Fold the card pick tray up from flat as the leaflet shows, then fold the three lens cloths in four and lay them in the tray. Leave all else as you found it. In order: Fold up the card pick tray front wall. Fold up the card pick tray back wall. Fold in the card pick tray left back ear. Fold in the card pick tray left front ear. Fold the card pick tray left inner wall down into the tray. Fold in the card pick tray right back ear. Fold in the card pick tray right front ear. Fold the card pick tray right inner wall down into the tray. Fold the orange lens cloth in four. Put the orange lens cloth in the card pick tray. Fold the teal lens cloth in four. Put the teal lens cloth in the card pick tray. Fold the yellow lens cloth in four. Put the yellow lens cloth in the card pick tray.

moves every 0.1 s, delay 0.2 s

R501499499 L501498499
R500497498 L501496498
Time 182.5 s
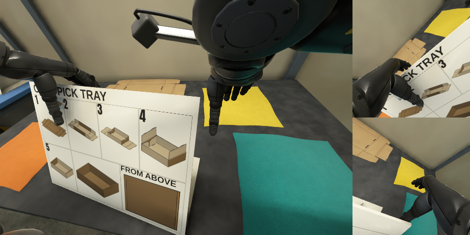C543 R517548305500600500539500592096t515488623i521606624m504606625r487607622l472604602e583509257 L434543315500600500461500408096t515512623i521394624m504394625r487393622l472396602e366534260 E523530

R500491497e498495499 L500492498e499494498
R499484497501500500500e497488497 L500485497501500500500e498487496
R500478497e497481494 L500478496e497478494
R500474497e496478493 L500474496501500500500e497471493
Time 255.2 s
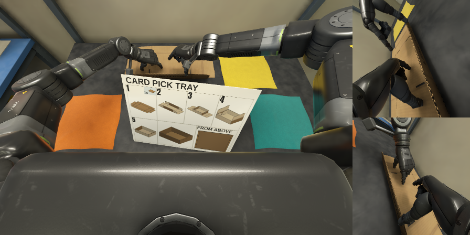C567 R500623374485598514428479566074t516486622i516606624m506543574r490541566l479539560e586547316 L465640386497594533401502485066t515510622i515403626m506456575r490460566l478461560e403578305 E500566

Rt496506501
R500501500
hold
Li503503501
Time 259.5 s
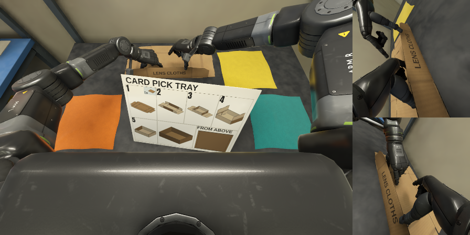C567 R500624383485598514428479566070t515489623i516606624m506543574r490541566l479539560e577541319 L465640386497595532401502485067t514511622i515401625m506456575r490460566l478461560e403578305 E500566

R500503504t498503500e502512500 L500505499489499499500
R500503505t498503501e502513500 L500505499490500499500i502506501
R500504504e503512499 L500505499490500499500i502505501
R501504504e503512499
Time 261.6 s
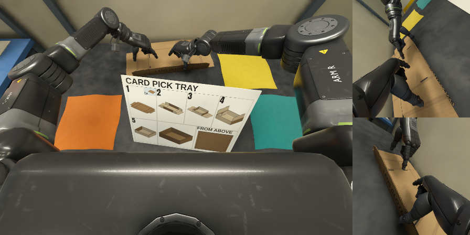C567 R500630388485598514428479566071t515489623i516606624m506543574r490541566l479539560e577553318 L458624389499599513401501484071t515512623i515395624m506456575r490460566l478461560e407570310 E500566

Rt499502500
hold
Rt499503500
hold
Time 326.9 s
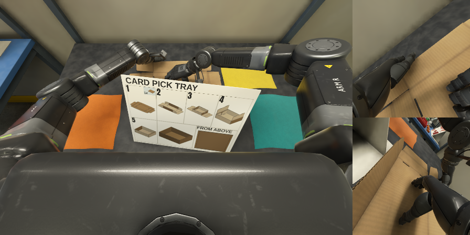C567 R500640357498600509401497510096t515487623i521606624m504606626r488607622l472604602e585562315 L470643386511599495491496400000t564405580i523420605m505416611r487421606l468432591e410587305 E500566

L500492498
Rt500502501 L500492497i501501499
R502515498 L500492496l501500500
L500492496
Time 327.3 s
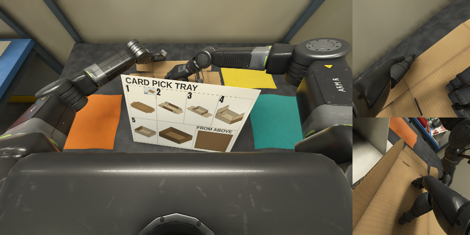C567 R500640357498600509401497510096t515488623i521606624m504606625r488607622l472604602e585562315 L470642385511599495491496400000t564405580i522419605m505416611r487421606l468431591e410586305 E500566

L500491495l501501500
Rm498502502 L500492495
L500492494
L500493494i500503498
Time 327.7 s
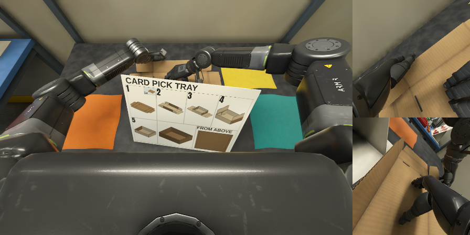C567 R500640357498600509401497510096t515488623i521606624m504606625r488607622l472604602e585562315 L470639384511599495491496400000t564405580i523418605m505416611r487421606l468431591e408586304 E500566

L500494493
L500495493
Rm498502501 L500495493
L500496493i500504498
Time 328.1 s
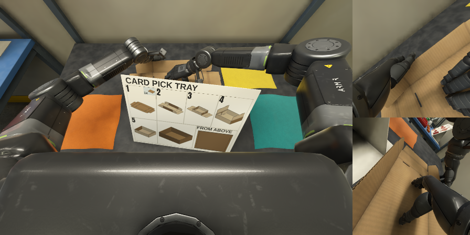C567 R500640357498600509401497510096t515488623i521606624m504606625r488607622l472604602e585562315 L470637382511599495491496400000t564405580i523418605m505416611r487421606l469431591e406586303 E500566

Rt501503501 L500497492
L500497492l500501499
L500498491
L500498492
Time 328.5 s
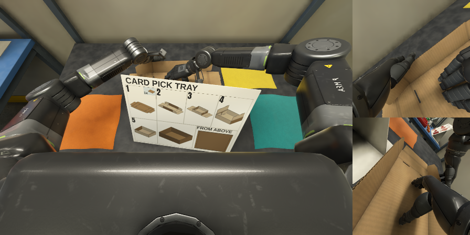C567 R500640357498600509401498510096t515488623i521606624m504606625r488607622l472604602e585562315 L470636379511599496491497400000t564405580i523419605m505416611r487421606l469431591e405586302 E500566

L500499492i501505499
L500500492
L500500491
L500501491i500504499
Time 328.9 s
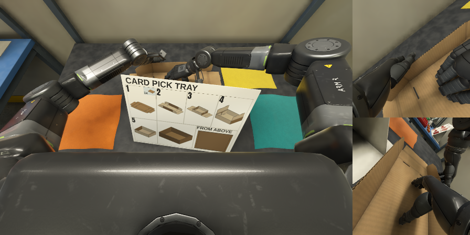C567 R500640357499600509401498510096t515488623i521606624m504606625r488607622l472604602e585562315 L470635376511599496491497400000t564405580i523419605m505416611r487421606l468432591e403586301 E500566

Rm498502502 L500502493
L500502495l499500500
hold
Rt501503501 Ll500499500
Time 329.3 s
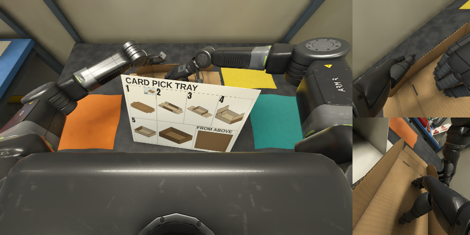C567 R500640357499600509401498510096t515488623i521606624m504606625r488607622l472604602e585562315 L470635374511599496491497400000t564405580i524419605m505416611r487421606l468432591e402586300 E500566

Li499505499
Rt501504501
hold
R502515498500500494500 Li500505498
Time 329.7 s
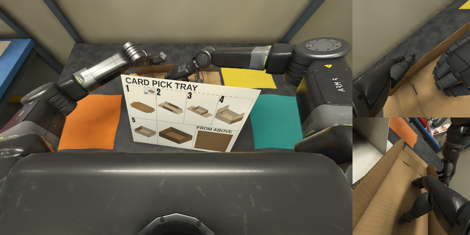C567 R500640357498600509401498510096t515488623i521606624m504606625r488607622l472604602e585562315 L470635374511599496491497400000t564405580i523419605m505416611r487421606l468431591e402586300 E500566

R502515497502500493500
R501514497503501492500t501504501 L499503497499503501500
R501514497504501492500 L498503496499505501500
R501514497504500491500t501504501 L497503495499507500500e493495498
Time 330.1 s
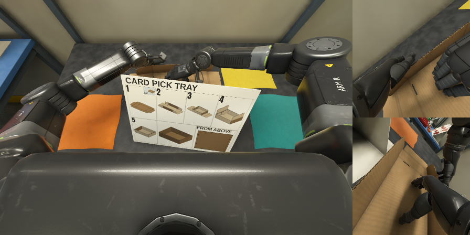C567 R500640357499599512401498510096t515488623i521606624m504607625r488607622l472604602e585561315 L470635374511599496491497400000t564405580i523419605m505416611r487421606l468431591e402586300 E500566

R502514498504500491500 L497503494499508500500
R502514498504501491500 L497504494499509500500
R502514498503501492500t500501500i500499500m499502501 L497505493499509500500
R502514499502501492500t500498499e486494506 L497506492499508500500
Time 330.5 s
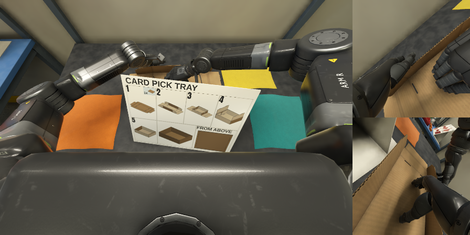C567 R500640357502598520400500510096t516491624i521606624m503606625r488607622l472604602e585557316 L470635373510599495484497401000t564405580i523418605m505416611r487421606l468431591e400585300 E500566

Rt499496499e488497505 L498507491499508500500i501509499
Rm500503501 L498508491499509501500
L497509491499509501500i501510499
Ri501498501 L498510492499509501500i501511499
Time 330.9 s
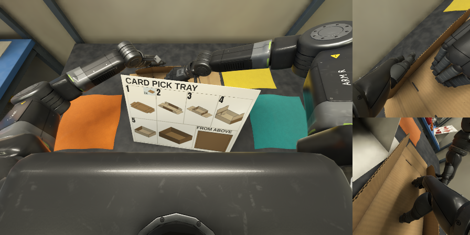C567 R500640356503597525400501510096t516490623i521607624m503606625r488607622l472604602e584554317 L469635372510599494474497404000t564405580i523416605m505416611r487421606l468431591e398584299 E500566

Rm501503501 L498511492498508500500
L498511491498506500500i500511498
L498510492
R502513500i501496501 L498508494i500506499
